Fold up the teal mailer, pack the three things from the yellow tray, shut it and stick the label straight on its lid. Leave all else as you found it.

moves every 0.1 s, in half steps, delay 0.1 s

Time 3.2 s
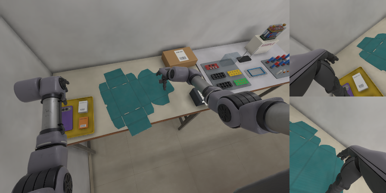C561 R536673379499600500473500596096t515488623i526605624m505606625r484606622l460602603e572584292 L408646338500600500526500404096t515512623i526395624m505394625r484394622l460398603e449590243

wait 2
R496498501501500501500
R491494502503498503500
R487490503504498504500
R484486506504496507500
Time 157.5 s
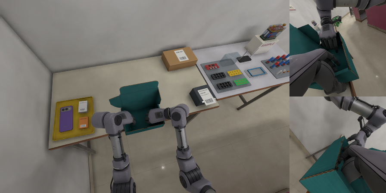C561 R517697323469590531408480467009t516530624i522564626m505544574r489540566l473538559e564682244 L483693311497600498411497455046t515487624i524419626m505434626r488436622l473462560e487674234

Lr500499501
L499506493r500498500
Lt501489500i499507499m500501500r500499500
Lt502482500i499509500r500501500
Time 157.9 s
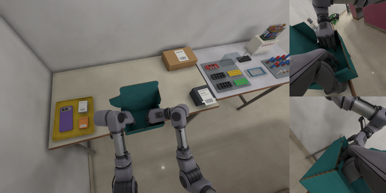C561 R517697323469590531408480467009t515530624i522564626m505544574r489540566l473538559e565682244 L483693311494600497410493456045t515487624i524419626m505435625r488435623l473462560e488673234

Lt502484500i499508501r500503500
Lt502489500i499507501r500504500
Rt508484503 Lt503484498i499509499m500501500r501507499
Lt504478496i499509499m500503499r501509498
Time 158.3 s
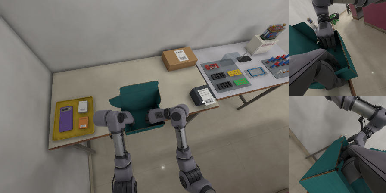C561 R517697323469590531408480466010t515529624i522564626m505544574r489540566l473538559e565682244 L483693311494600497410493456029t516476625i523429626m505435626r488434623l473462560e487673234

Lt504473493m500504499r501511497
Lt505469491m500505499r501513496
Lt506467488m500506498r501514495
Rt508485503 Lt506466487m500507497
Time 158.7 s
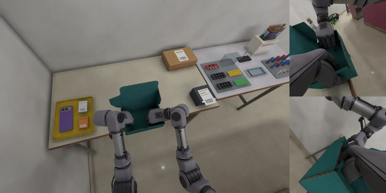C561 R517697323469590531408480467010t515529624i522564626m505544574r489540566l473538559e565682244 L482693311494600497410493457022t517474626i522438625m505435626r488434624l473462560e487673234

hold
Rt508485502
hold
hold
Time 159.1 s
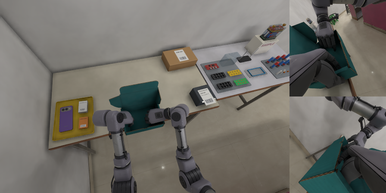C561 R517697323469590531408480467010t515529624i522564626m505544574r489540566l473538559e565682244 L482693310494600497410493457021t517472626i522438625m505435626r488434623l473462560e487673234

L503506495
L499504493
L493504493
Rt508485502 L491502492
Lt500498499m500503499r500505499
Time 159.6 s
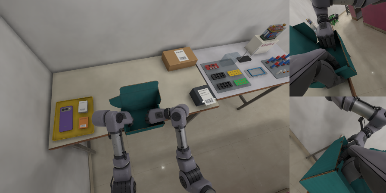C561 R517697323469590531408480467009t515530624i522564626m505544574r489540566l473538559e565682244 L481693310494600497410494457020t517470625i522437626m505434626r487433624l473462560e486673234

Li500503499m500507498r501510497
Lt500500499i500505498m500510497r501514496
Rt508483503 Li500506498m500512496r501514495
Lt502490499i500507500m500511498
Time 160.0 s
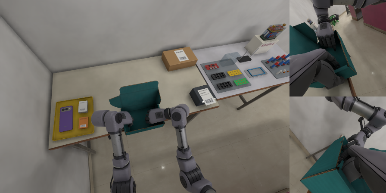C561 R517697323469590531408480467008t515531624i522564626m505544574r489540566l473538559e565682244 L482693310495600497410494457021t517472625i522438625m505435626r487433623l473462560e486673234

Rt508482503 Lt504477495i499514494m500514494r501514495
Li499514494r501514495
Rt509481503
Rt509481503 Li499510496
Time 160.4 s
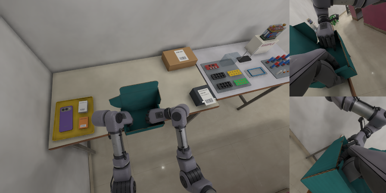C561 R517697323469590531408480467007t515531624i522564626m505544574r489540566l473538559e565682244 L481693310494600497410493457014t518470626i521443624m505439625r488437622l473462560e485673234

hold
Rt509481502 Li499508497m500509495r501510496
Rt509480502
hold
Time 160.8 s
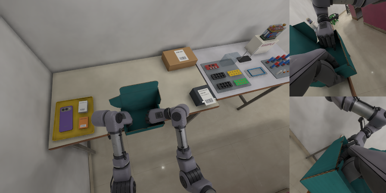C561 R517697323469590531408480467008t515531624i522564626m505544574r489540566l473538559e565682244 L481693310494600497410493457011t518469625i521445623m505441624r488439622l473462559e486673234

hold
Lt502485496i499512494m500512495r501509498
Lt504472490i499514494m500513493r501514494
Li499513494r501513494
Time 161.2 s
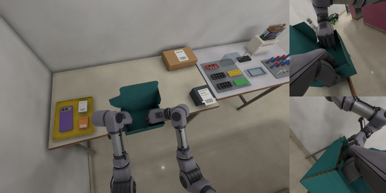C561 R517697323469590531408480467009t515530624i522564626m505544574r489540566l473538559e565682244 L481693310494600497410493457010t518469626i521446623m505442623r488439622l473462559e486673234

L496502493i499510495m500510494
Lt504473489m500508495
hold
Rt509480503 Lr501509496
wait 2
Rt509480502 L498510494t503479492i499508496r501508497
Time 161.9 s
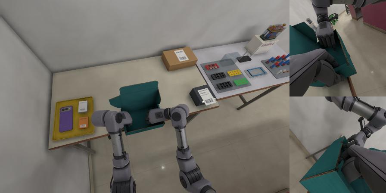C561 R517697323469590531408480467009t515530624i522564626m505544574r489540566l473538559e564682244 L481693310493600497410493457005t518467625i521449622m505445622r488443621l473462559e486673234

L498516494
L499522493
L499528493i500507497
L499534493t503478493
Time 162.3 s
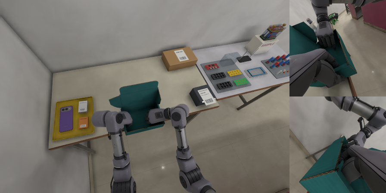C561 R517697323469590531408480467009t515529624i522564626m505544574r489540566l473538559e565682244 L481694310493600498410493457006t519468625i521449621m505446621r488443621l473462559e486673234

L498538491t502482495
L498538491
hold
Rt509480502
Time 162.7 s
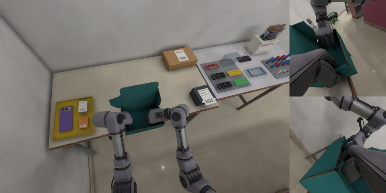C561 R517697323469590531408480467009t515530624i522564626m505544574r489540566l473538559e565682243 L481695311492600500410493457006t519470625i521451621m505448620r488445620l473462557e487674233

hold
hold
Lt501489497i500498502m500498501r500499500l500500501
Lt499510500i501494502m500495501r500496500
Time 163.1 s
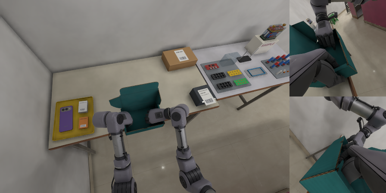C561 R517697323469590531408480467009t515530624i522564626m505544574r489540566l473538559e564682243 L481695311492600500410493457006t518470626i521451621m505448620r488445620l473462557e487674233

Lm500495500
Lt498511500m500495500r500496499l500500501
Rt509480503 Lt499509499i501495501m500496501r500497500
Lt499504500m500498501r500499500l500500502
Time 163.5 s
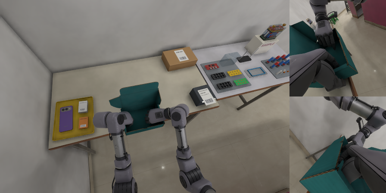C561 R517697323469590531408480467009t515530623i522564626m505544574r489540566l473538559e564682244 L482695311492600501410493457022t517481625i521445623m505442621r488440619l473462554e487674233

Lt500499500
Lt500498500
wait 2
Ll500500502
hold
L492524485t498494499i501490502m500512487r501514488l500500504
L495506486492494491500t498498499i501486502m500517457r501523458l500501505
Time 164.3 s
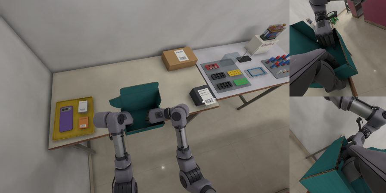C561 R517697323469590531408480467008t516530624i522564626m505544574r489540566l473538559e565682244 L482695311492600501410493457026t517482625i522441624m505440622r488440620l473461553e487674233

R504532489t508479503 L497484487495492486500t499503499i502485501m500512458r500516451l500501506
L494456490500490482500t500508500i501488500m500504468r500510458l500500505
Rt507474503 L489432499508488479500t500505500m500501491r500502469l500501503
Rt507472503 L493428501513486472500t500503500m500500497r500499490l500501501
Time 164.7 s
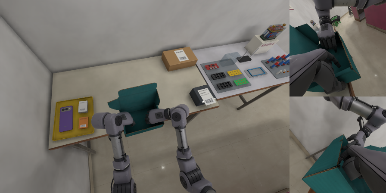C561 R517697323469590531408479467004t516535623i522564626m505544574r489540566l473538559e564682244 L482691310499600500411499454029t515484624i523424625m505456577r489459573l473462559e485675233

R509532492 L495434497515486468500t500501500r500501500l500500499
Rt506473502 L473450494516488470500r500502503l500500499
Rt505472502 L448468493517490471500r500501503
L431482491519490470500
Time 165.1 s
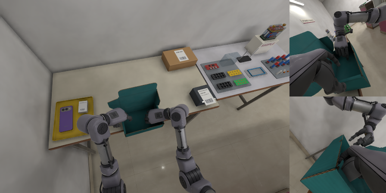C561 R516697323469590531408479467006t517533623i522564626m505544574r489540566l473538559e564682244 L479676311519597513419523447033t515487624i523421625m505456574r489460565l473462560e473676230

Rt505471503 L425488494520490469500
L429494501520490469500
L430500511522492470500
Rt505471503 L438506523522496470500
